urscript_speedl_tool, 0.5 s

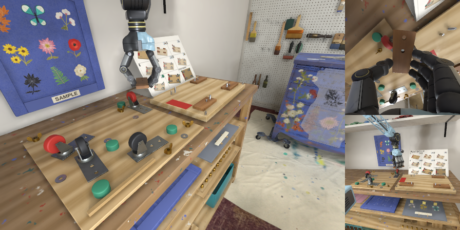R -128 188 637, -3 100 0, 97 3 23, 44, tips 0 -37 175, 30 32 178, 0 31 178, -30 29 178. Base. Camera 321, -2 48 88, 100 4 0

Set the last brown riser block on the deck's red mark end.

speedl(in_tool([0.081, 0.157, 0.040, 0.02, 0.05, 1.37]), a=5)
rq_move(206)
set_thumb([0.000, 0.000, 0.000])
set_index([0.000, 0.000, 0.000])
set_middle([0.000, 0.000, 0.000])
set_ring([0.000, 0.000, 0.000])
set_base([0.000, 0.000, 0.000])
